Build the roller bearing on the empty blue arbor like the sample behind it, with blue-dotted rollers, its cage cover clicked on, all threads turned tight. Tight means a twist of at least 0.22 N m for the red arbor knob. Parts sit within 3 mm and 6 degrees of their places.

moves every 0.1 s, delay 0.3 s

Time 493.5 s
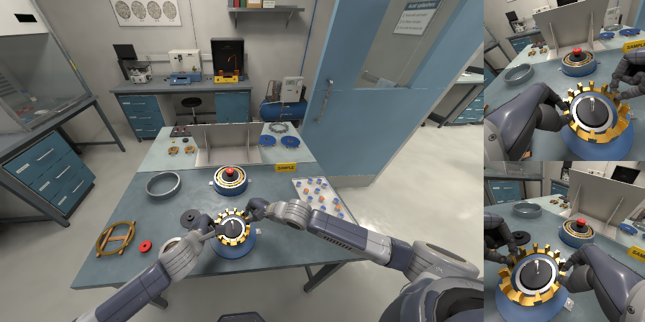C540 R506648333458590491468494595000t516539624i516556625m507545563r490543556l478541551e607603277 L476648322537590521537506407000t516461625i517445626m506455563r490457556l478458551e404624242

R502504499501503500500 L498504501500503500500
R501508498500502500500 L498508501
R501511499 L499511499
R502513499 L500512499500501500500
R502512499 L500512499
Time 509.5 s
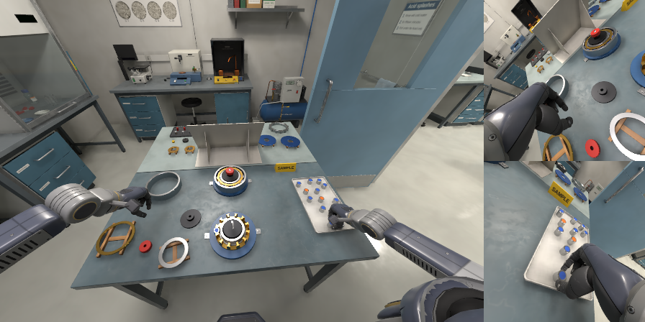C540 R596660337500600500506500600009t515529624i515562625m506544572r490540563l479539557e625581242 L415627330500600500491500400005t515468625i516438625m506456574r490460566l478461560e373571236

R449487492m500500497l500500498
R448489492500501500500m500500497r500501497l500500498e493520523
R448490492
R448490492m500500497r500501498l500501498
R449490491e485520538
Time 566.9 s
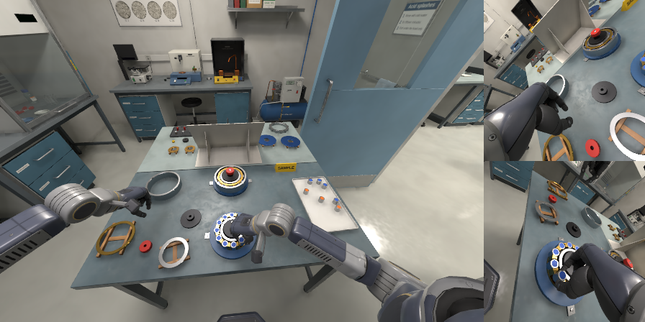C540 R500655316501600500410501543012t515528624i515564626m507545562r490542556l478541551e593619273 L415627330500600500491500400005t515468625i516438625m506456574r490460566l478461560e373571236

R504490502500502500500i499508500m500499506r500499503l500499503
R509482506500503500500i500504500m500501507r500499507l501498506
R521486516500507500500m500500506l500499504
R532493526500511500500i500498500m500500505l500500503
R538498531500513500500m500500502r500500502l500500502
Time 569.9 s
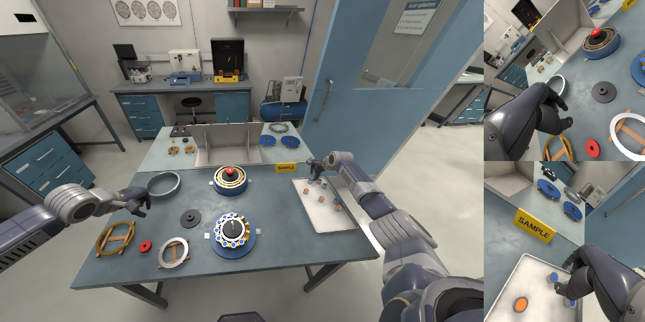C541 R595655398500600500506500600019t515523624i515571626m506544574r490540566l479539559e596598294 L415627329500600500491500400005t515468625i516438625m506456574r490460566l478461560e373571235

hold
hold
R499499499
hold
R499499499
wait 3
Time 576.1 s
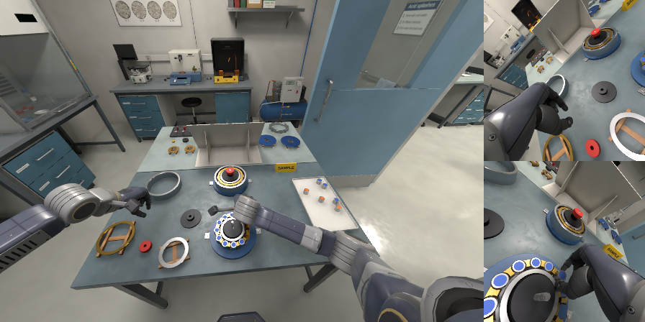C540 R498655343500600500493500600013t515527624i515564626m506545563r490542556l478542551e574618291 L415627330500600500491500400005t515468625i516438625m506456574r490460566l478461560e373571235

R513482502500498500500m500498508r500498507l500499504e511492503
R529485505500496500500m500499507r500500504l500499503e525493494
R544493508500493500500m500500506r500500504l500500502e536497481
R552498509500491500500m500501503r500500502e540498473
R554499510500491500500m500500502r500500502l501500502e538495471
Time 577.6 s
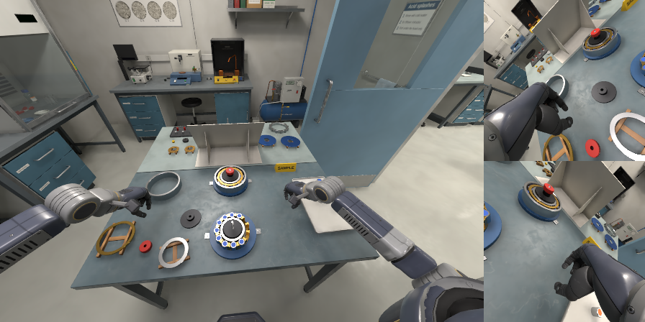C540 R559649355500600500460500592019t515523624i515571626m507543574r490540566l478539560e612604265 L415627330500600500491500400005t515468625i516438625m506456574r490460566l478461560e373571236

R553499509501491500500e505490503
R552499509501491500500e504490508
R552499509500491500500e501490514
R551500510500491500500e498490520
R550503510500492499500e496489524
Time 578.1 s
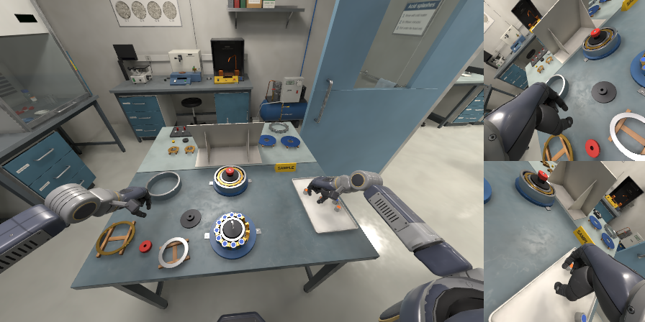C540 R588649361499600500446499584019t515523624i515571626m507543574r490540566l478539560e615598264 L415627330500600500491500400005t515468625i516438625m506456574r490460566l478461560e373571235

R545506508500493499500e494488527
R530512504501495499500
R514517501
R504513499500499500500
hold
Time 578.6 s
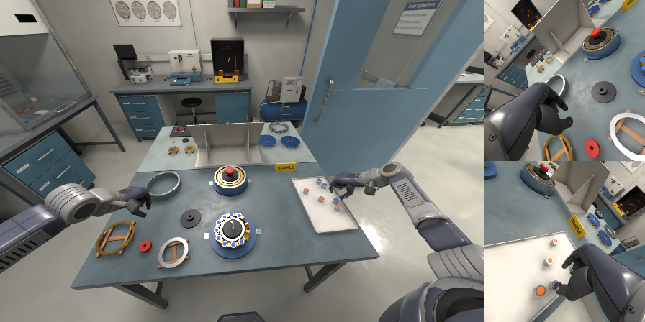C540 R614651367499600500434499575019t515523624i515571626m507543574r490540566l478539560e613593276 L415627330500600500491500400005t515468625i516438625m506456574r490460566l478461560e373571235

hold
hold
hold
hold
hold
R499499499
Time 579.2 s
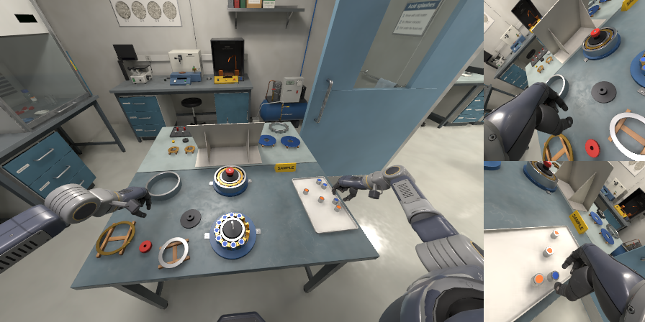C540 R616656367499600500433499574019t515523624i515571626m507543574r490540566l478539560e612594278 L415627330500600500491500400005t515468625i516438625m506456574r490460566l478461560e373571235

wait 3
R497507499500501499500
R495514499t500504500i500494499
R496516499t500505500i500493499
R499514499i500494500
R500508498t500504500i500496500
Rt499499500i500496500
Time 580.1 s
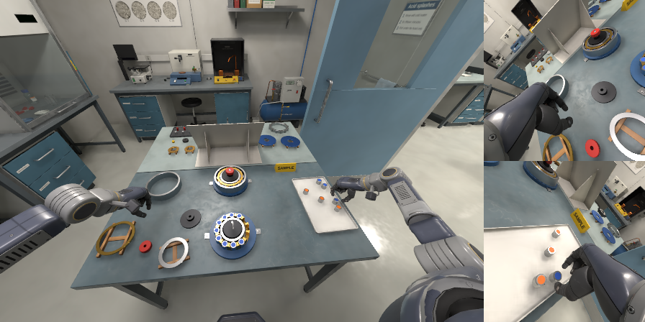C540 R615660367500600500434500575016t515525624i515568625m507543574r490540566l478539560e610597278 L415627330500600500491500400005t515468625i516438625m506456574r490460566l478461560e373571235

R500499499t500502499
Rt500508498i501492498m500500498r500500498l501500498
Rt501515496i502488496m500500497r500500497
R500497499i502488496m500500497l501500497
R499487499t502515496i502487496m500500497r500500497
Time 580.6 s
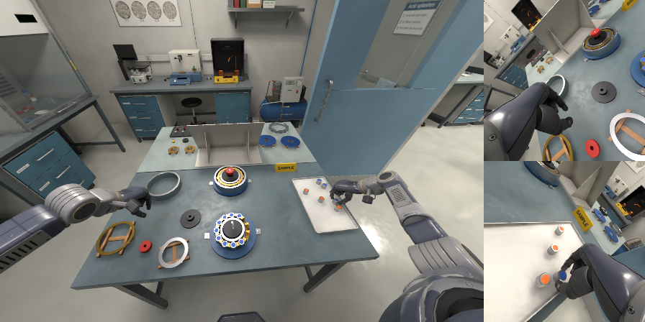C540 R615663367500600500434500575012t515527624i515564626m507543574r490540566l478539560e610597278 L415627330500600500491500400005t515468625i516438625m506456574r490460566l478461560e373571235

R495476497m500500497r500500497l501500498
R481473491m500500497l500500498e513496481
R466476485500501500500m500500497r500500497l500500498e513500473
R455484480500502500500e508506472
R451491479500502500500m500500497r500501497l500501498e503509475
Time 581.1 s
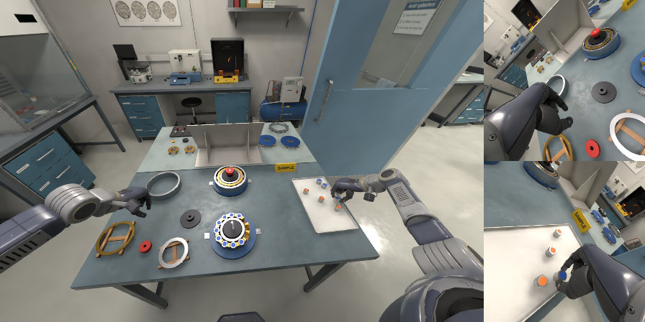C541 R614658366500600500434500575009t515529624i515563625m507543570r490540562l479539556e611596276 L415627330500600500491500400005t515468625i516438625m506456574r490460566l478461560e373571235

R449494479e501509480
R449495479500501500500m500500497r500501498l500501498e500508484
R449495479500502501500e499507487
R449494478500502501500m500501498r500501498l500501498e498507491
R449494478500502500500e497507495
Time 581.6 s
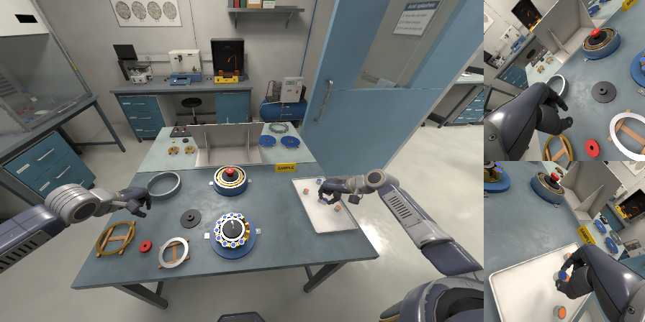C540 R591650357501600500435500576009t515529624i515563625m507544566r490541558l478540553e615599262 L415627330500600500491500400005t515468625i516438625m506456574r490460566l478461560e373571236

R450495478e496507499
R450495479499502501500r499502499e495507503
R450495479e493509506
R450495479500502501500e490510510
R450495478
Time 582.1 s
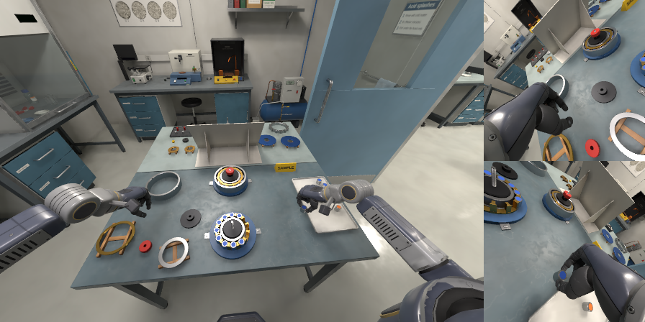C540 R561648344501600500438500579010t515529624i515563625m507544563r490542556l478541551e614604257 L415627330500600500491500400005t515468625i516438625m506456574r490460566l478461560e373571236

R450495478500502500500
R450495479
R450495479500502500500
R450495479
R452498479500501500500
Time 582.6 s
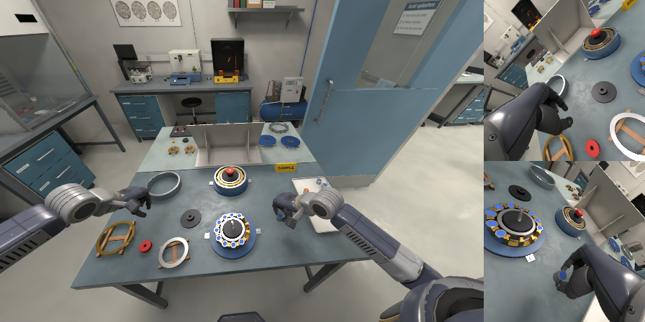C540 R533645333500600500441500581010t515529624i515563625m507545563r490543556l478542551e606611265 L415627330500600500491500400005t515468625i516438625m506456574r490460566l478461560e373571236

R457502481500502500500e472512523
R472510487
R487516493
R497511497
hold
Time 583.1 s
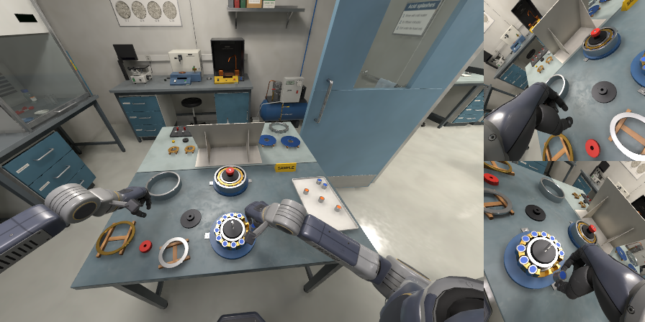C540 R508645323501600500443500583010t515529624i515563625m507545563r490543556l478542551e593618276 L415627330500600500491500400005t515468625i516438625m506456574r490460566l478461560e373571236

R501500499
R501500499
hold
R501505500
R500510500t502511497i502490497
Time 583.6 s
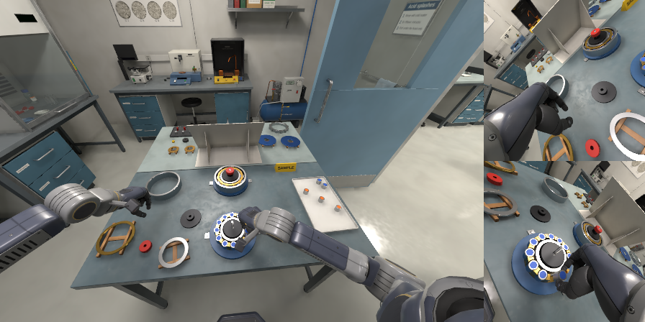C540 R506649322501600500444501583010t515529624i515563625m507545563r490543556l478542551e592620274 L415627330500600500491500400005t515468625i516438625m506456574r490460566l478461560e373571236

R500512500t500504499i500497499
R500511499t500499500i500501500
R501507499t500498500i500502500
R501502499t500496500i500503500
Rt500496500i500504500
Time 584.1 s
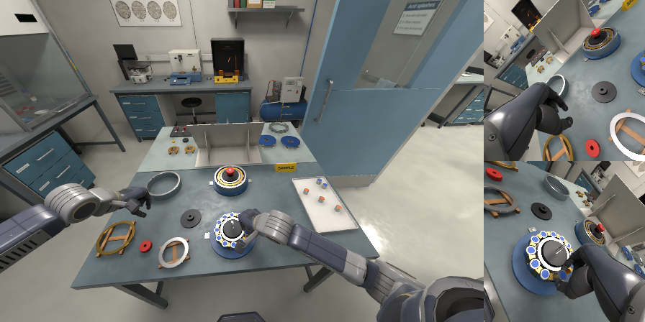C540 R505654322501600500444501583011t515528624i515564625m507545563r490543556l478542551e592621272 L415627330500600500491500400005t515468625i516438625m506456574r490460566l478461560e373571236

R501498499i500505500m500499505r500498504l500499504
R504490501500501500500i500505500m500500506r500499504l500499503
R510482505500503500500i500503500m499500506r500498507l501498506
R523485514500506500500i500501500m499500506r500500504l501500503
R537493522500510500500m500499505r500500504l500500503e516492491
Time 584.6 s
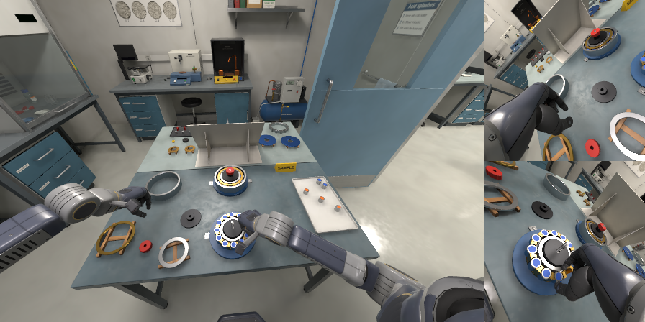C540 R506653322501600500444501583018t515524624i515569625m507544567r490542559l478541553e592620272 L415627330500600500491500400005t515468625i516438625m506456574r490460566l478461560e373571236

R543498526500512501500m500500502r500500502l500500502e517492488
R544500527500512500500m500500502r500500502e515493488
R545500527500512500500e512494490
R544499527501512500500r500500501l501500501e510495492
R544499527501512500500r500499501e509494495
